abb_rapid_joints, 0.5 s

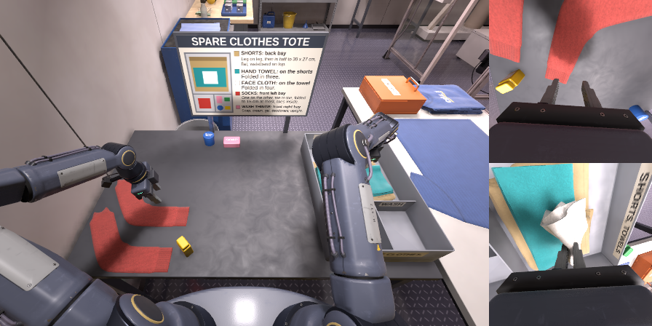R joints -8 68 -74 62 56 54 41, 634 -459 147, 27 -17 -95, 96 1 27, 9. L joints 52 42 48 100 -52 54 -56, 476 313 131, 9 -15 -98, 96 26 4, 45. Torso joints 573. Base. Head 0 49. Camera 52 1 784, 66 0 -75, 0 -100 0
T_ROB_R: MoveAbsJ [-8.2,68.3,-73.9,62.0,55.9,53.6,40.9], vmax, fine, tool0;
T_ROB_R: g_MoveTo 8.8;
T_ROB_L: MoveAbsJ [51.6,41.9,48.3,99.5,-51.9,53.8,-56.2], vmax, fine, tool0;
T_ROB_L: g_MoveTo 44.6;
Set_torso [572.7];
Set_base [0.0,0.0,0.0];
Set_head [0.0,48.7];

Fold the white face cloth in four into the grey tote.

T_ROB_R: MoveAbsJ [-9.1,66.9,-70.7,69.8,59.3,46.1,34.7], vmax, fine, tool0;
T_ROB_R: g_MoveTo 5.5;
Set_head [0.1,48.6];
